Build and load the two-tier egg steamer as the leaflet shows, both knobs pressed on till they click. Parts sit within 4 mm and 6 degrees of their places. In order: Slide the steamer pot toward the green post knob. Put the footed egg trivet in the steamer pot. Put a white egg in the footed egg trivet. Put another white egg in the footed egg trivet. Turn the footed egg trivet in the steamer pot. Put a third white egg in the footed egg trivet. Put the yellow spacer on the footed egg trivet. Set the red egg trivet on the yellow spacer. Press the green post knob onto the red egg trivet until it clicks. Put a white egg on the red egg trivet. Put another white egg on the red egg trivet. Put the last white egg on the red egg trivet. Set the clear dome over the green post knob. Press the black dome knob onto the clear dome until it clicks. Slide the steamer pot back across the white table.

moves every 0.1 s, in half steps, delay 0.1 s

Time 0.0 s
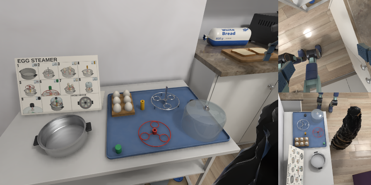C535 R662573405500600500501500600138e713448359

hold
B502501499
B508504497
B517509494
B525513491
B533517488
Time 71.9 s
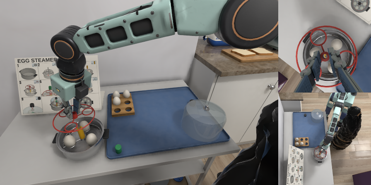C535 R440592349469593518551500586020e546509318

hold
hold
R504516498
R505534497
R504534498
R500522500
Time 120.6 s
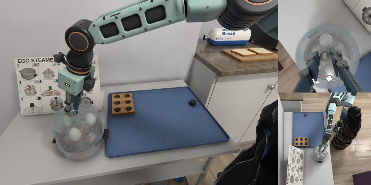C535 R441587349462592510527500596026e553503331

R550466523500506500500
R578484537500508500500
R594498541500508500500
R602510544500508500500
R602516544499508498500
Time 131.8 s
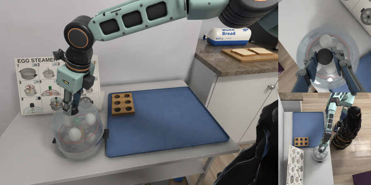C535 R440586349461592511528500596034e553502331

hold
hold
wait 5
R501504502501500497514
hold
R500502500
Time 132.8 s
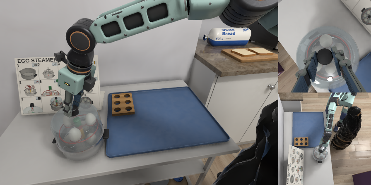C535 R441587349461591512528500596036e553502331

hold
R501486497
R500462500
R514450502499496503516e524462518
R542460505500490504500e549436539
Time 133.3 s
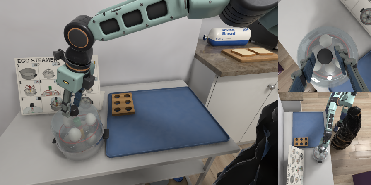C535 R441584349461592512528499596048e553501331

R571482511499482507500
R594504512499476507500
R607522512500474509500
R604534511500474509500
R600548511499474507500
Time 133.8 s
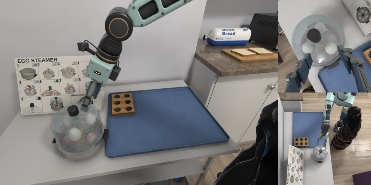C535 R460580351454588505512500599064e573481343

R591564511500476504500
R577580509500480504500
R555594505500484504500
R535592504499490503500
R519576502500494500500
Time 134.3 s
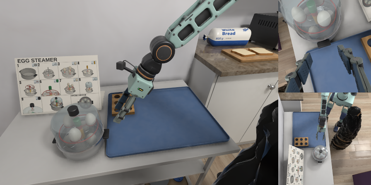C535 R483598353447585496492500600064e586481355

R507548501
R502520499
hold
hold
hold
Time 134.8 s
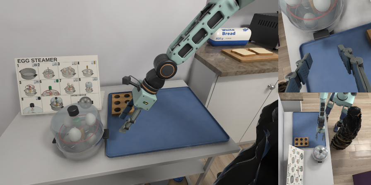C535 R485610354447585494489500599064e583487357

hold
hold
R498498501
hold
R500498500
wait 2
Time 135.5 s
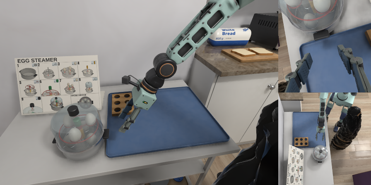C535 R485609354447585494489500599064e583486357

R484510499
R467522495
R454530490
R449532490
R455536492
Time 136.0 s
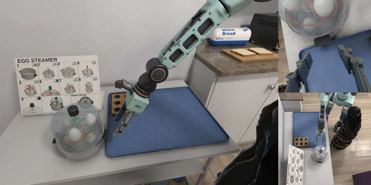C535 R477614352448585494489500599064e578491357

R463538495
R472532497499500503500
R479526498
R488514499
hold
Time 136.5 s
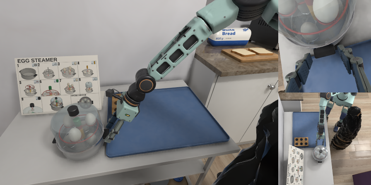C535 R469623351447585494489501599064e571502356

hold
R503500501500500500474
hold
hold
hold
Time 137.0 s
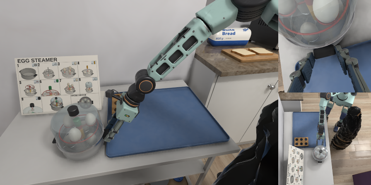C535 R469623351447585494489500599050e570503356

hold
hold
hold
hold
R496500502
R493500503500498500500
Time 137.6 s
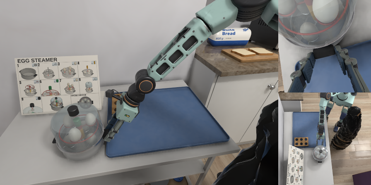C535 R469623351447585494489500599049e570503356

R485500507500494500500e507526519
R478500510500494500500e508534523
R473500513500494500500
R471500513500492500500
R470500516501492502500
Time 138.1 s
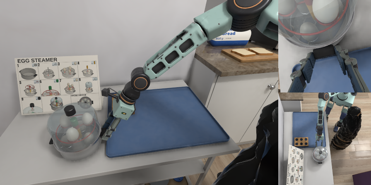C535 R465623354448585491483500599049e572509360

R468500517499492503500
R466500518499492503500
R464500517499492503500
R465500516499494503500
R465500516499494503500
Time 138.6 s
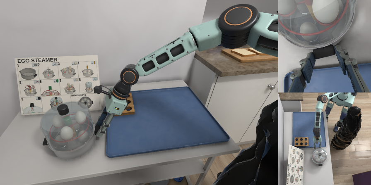C535 R457623358450585486474500596049e571522362

R465500516499492503500
R467500515499494503500
R470500512499496503500
R474500510499496503500
R480500509499496503500
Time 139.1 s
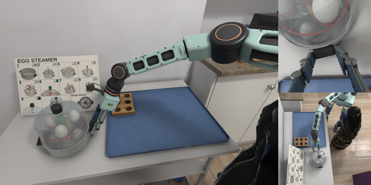C535 R450623362451585482466500594049e566532358

R484500508
R488500503499500503500
R491500504
R493500503499500503500
hold
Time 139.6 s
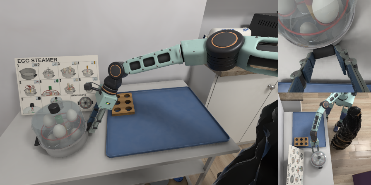C535 R448623363451585481464500593049e563536354

hold
R496500500499502503517
hold
R496500502
hold
R501498502
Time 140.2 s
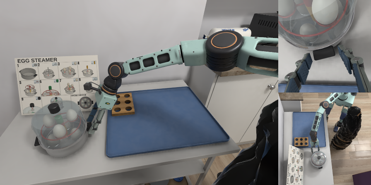C535 R447623363450585481464500593067e563537354

R511486504
R519472507
R527458512
R530450513500500500534
R537436514e544446537
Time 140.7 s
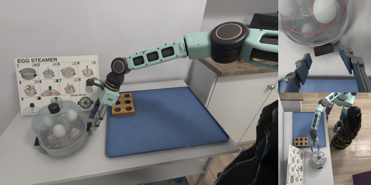C535 R451617364450584481465500593067e567530359

R542424516
R541418517
R538412516
R536414512
R533418514
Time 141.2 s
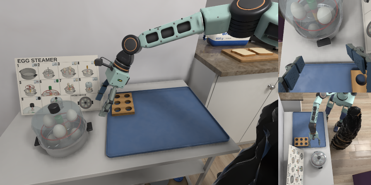C535 R461597368450584481465500594101e580513367

R524436509
R516454506
R508476503
R503492501
hold
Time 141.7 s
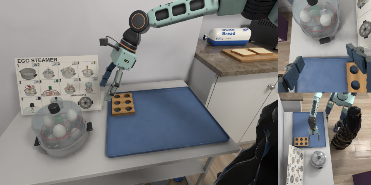C535 R467581371450584481464500593100e587503368

hold
hold
hold
hold
hold
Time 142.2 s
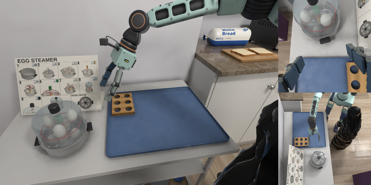C535 R467582371450584481464500593101e587503368

hold
hold
hold
hold
hold
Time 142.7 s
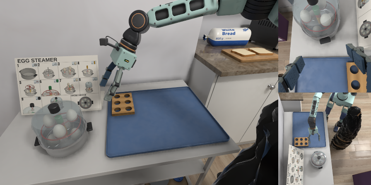C535 R467582371450584481464500593101e587503368

done
